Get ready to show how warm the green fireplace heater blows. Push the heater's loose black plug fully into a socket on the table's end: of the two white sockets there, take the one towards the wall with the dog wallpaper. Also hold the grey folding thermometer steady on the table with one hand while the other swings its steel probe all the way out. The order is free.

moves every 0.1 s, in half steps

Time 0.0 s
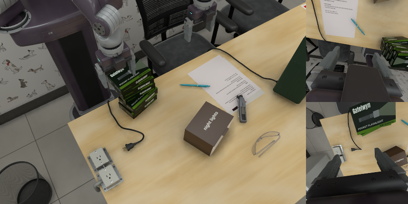C556 R467663384500600500585500553094e420558406 L538667440499600500415499447094e500554458

R498498501500500500460 L498498501500500500460
R500498500502504499460 L501496496501502498460
R504498501505512497460 L508494492501504498472
R508496500509520496483 L516494486499506496500
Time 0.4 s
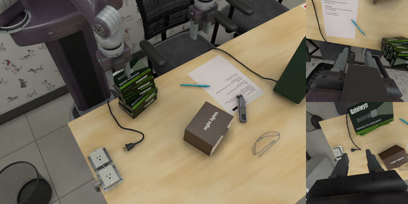C556 R468663384501600502588498548041e421559406 L540667439500600501414500448048e500554458

R512494501514526495500 L521492483499510496500
R514494502518532495500 L529490479500512494500
R514494502518534495500 L534488476500514494500
R515494500518534495500 L537488471500514492500
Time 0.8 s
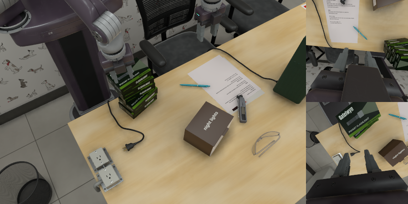C556 R471662384507599513596490526041e421560403 L546665434504600500410504456048e501556456

R516494502518534495500 L540486468501516490500
R516494500519534493500 L543486466499516489500
R516492500519534493500 L543486466498516491500
R516494500518534495500 L542486468498518491500
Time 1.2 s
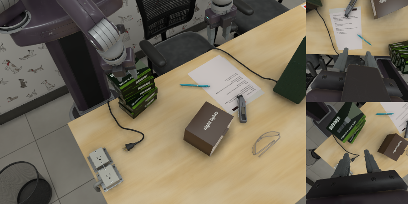C556 R475661384516596524599484500041e421561399 L556663427510599499406509467048e503559453

R518494501518534495500 L542486468499518489500
R518492501518536495500 L545486467499516489500
R517492498519536493500 L543484466501516490500
R515492498519534493500 L542484468501518490500
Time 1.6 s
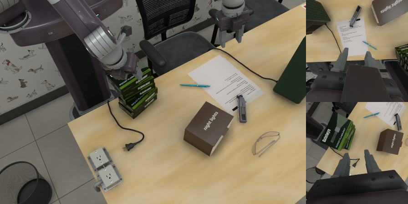C556 R480660384527591531594482472041e420563397 L565660420516599498403515479048e506562450

R517492498518534495500 L543486466498518491500
R517492498518534495500 L543486466498516491500
R517494498518534495500 L543486466499516489500
R517494498518534495500 L543486466499516489500
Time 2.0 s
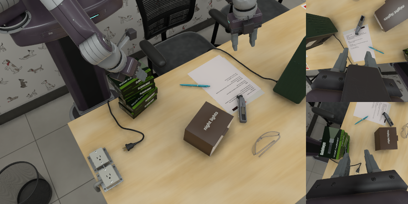C556 R484659383538586535584484448041e419564395 L575658412522597494403522491048e509567447

R518492497519534493500 L543484466499518489500
R518492497519534493500 L540484468501518490500
R518492497518536495500 L540484468501516490500
R518492497518534495500 L540488469498514491500
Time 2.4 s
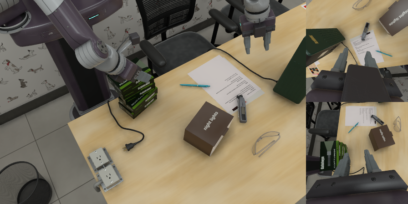C556 R488658382550579535567490426041e419564393 L584655405527596492404527503048e513573444

R518490497518534495500 L534488474498514493500
R516492496516534494500 L529488479500512494500
R513492497516532494500 L524490482500510494500
R511494497514526495500 L517492484500508494500
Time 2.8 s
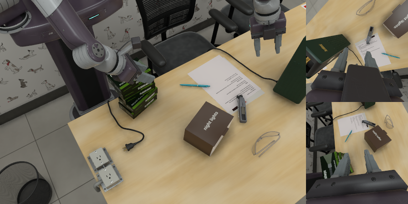C556 R492656381561573531547498412041e418565394 L591654400530595489406531511048e516580442

R507496498509518496500 L511492489499506496500
R502496499505510497500 L505496495
hold
hold
L496496501
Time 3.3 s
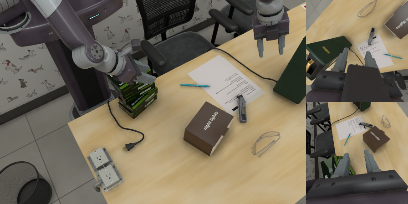C556 R493656381564571529542500409041e418565394 L592654399531594488406532513048e517583441

hold
hold
hold
R495496503 L493496502
hold
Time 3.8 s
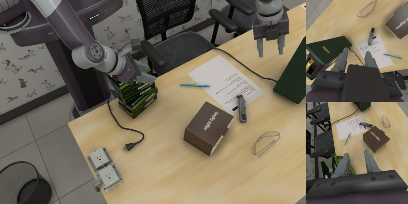C556 R493656381564571529542500409041e418565394 L592653399531594488406532513048e516582441

hold
L496496501
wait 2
R496502501 L498500501
R496508501e501512498 L498508501e501512498
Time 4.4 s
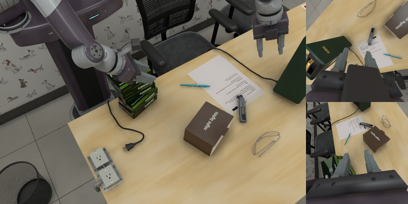C556 R493656381564571530542500409041e417565394 L592654399531594488406532513048e516582441

R498518499e500522500 L496516501e500522500
R498526499e500532500 L496526501e500532500
R498534501e502536499 L496532501e500540500
R498540501e502542499 L498540501e501544498
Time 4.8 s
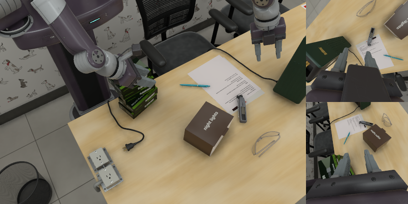C556 R493662381564571529542500409041e418570394 L592659399531594488406532513048e516587441

R496546501e503546497 L498544501e501546498
R496544501e503544497 L498542501e501544498
R496538501e502540499 L496536501e500542500
R498534501e500538500 L496534501e500542500
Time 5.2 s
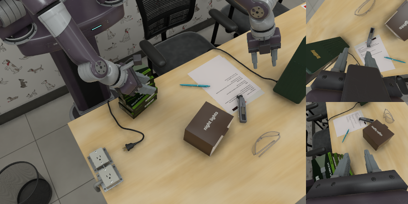C556 R493671381564571530542500409041e418579394 L592669399531594488406532513048e517596441

R498534501e500540500 L496534501e500542500
R498540501e502542499 L496538501e501544498
R498538499e502542499 L498538501e501544498
R498536499e501540498 L498536499e501542498
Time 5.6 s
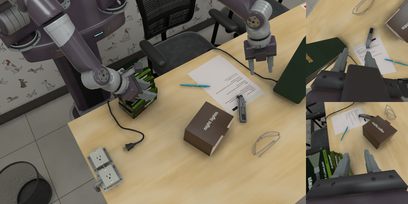C556 R493680381564571530542500409041e418588394 L592677399531594488406532513048e516604441

R496532501e500536500 L498530501e500540500
R496536501e502538499 L496534501e500542500
R498538501e502542499 L496536501e500544500
R498538501e502542499 L498538501e501544498
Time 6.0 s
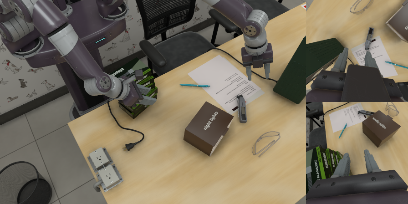C556 R493688381564571529542500409041e418596394 L592685399531594488406532513048e516612441

R498534501e500538500 L498534501e500542500
R498534501e500538500 L498534501e500542500
R498536501e501540498 L496534501e500542500
R498538499e501542498 L496536501e501542498
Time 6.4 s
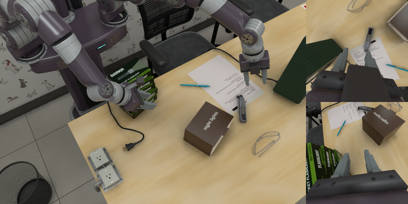C556 R493695381564571529542500409041e418604394 L592693399531594488406532513048e516620441

R496538499e501542498 L498536499e501542498
R496534501e501536498 L498534499e501540498
R498530501e500532500 L498530501e500536500
R498532501e502534499 L498530501e500536500
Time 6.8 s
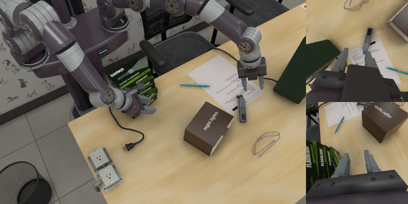C556 R493702381564571530542500409041e418611394 L592700399531594488406532513048e517628441

R498530501e502534499 L498528501e500536500
R498530499e500534500 L496528501e500536500
R498532499e500538500 L496532501e500538500
R498534501e500538500 L498534501e500542500
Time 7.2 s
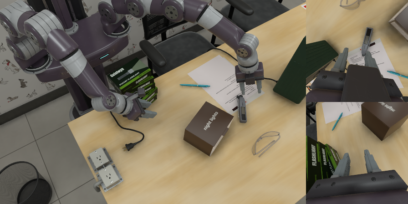C556 R493710381564571530542500409041e418619394 L592708399531594488406532513048e516635441

R498536501e502538499 L498534501e500542500
R498536501e502538499 L498534501e500542500
R498538499e501540498 L498538501e501542498
R498536499e501538498 L498534501e501540498
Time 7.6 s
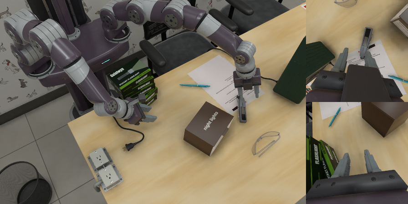C556 R493718381564571529542500409041e418627394 L592716399531594488406532513048e517643441

R498534501e500538500 L496534501e500538500
R498532501e500536500 L496532499e500540500
R498534501e500538500 L498534499e501542498
R498534499e501536498 L498532501e500538500
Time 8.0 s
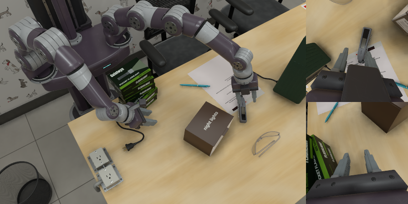C556 R493726381564571530542500409041e418634394 L592723399531594488406532513048e517651441

R498526499e500532500 L498526501e500536500
R496518501e498526501 L498516501e498530501
R496508501 L498506501e500522500
hold
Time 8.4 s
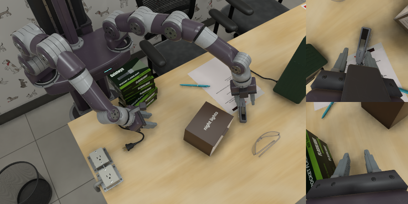C556 R493730381564571529542500409041e417639394 L592728399531594488406532513048e516656441

hold
hold
hold
hold
L500508492496502499500
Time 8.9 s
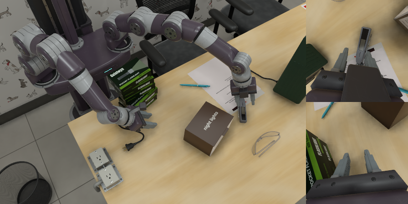C556 R493730381564571530542500409041e417639394 L592728399531594488406532513048e516656441

L503520482494504500500
L504530476492504500500
L505530474490504499500
L504524476492504500500
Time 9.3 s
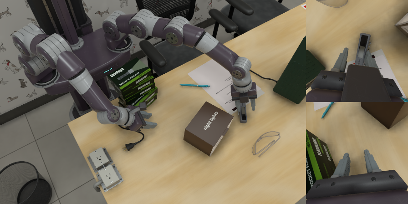C556 R493730381564571529542500409041e417639394 L593733395530594483406533514048e518662440

L502522484494504500500
R500500500 L503516490
L499502498498500499500
hold
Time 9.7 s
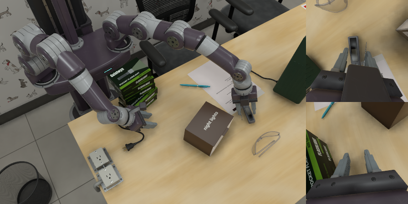C556 R493730381564571529542500409041e417640394 L594736392530593479407533514048e519666440

hold
L498490499
L498480501500500500512
L498474506500492500500
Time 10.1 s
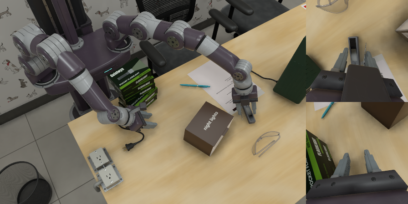C556 R493730381564571530542500409041e417640394 L594734392530593479407533514053e519665440

L497476512500484500500
L497480518500476500500
L498484522500470500500
L498488522502470501500
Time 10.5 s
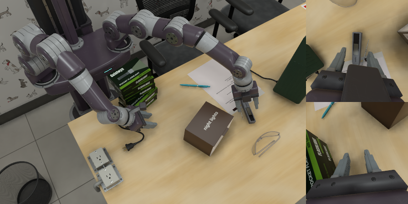C556 R493730381564571530542500409041e417639394 L594731395532593484405533499060e518661440

L497488518502474501500
L497492510502484501500
hold
L496498501
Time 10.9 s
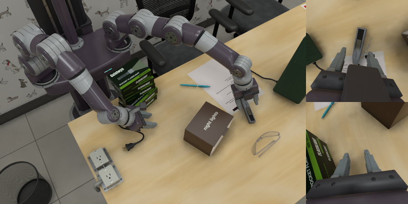C556 R493730381564571530542500409041e417639394 L594729398534594490406532487060e517660440

hold
hold
L499506502498500501500
L499516502497500503500
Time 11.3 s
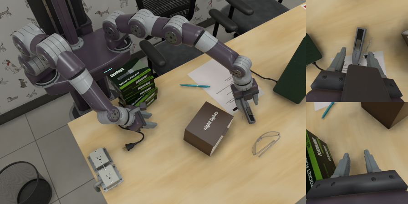C556 R493730381564571530542500409041e417639394 L594730398533594489406532487060e517660440

L499524502496502505500
L500524500
L499520502498500501500
L498518501499500502487
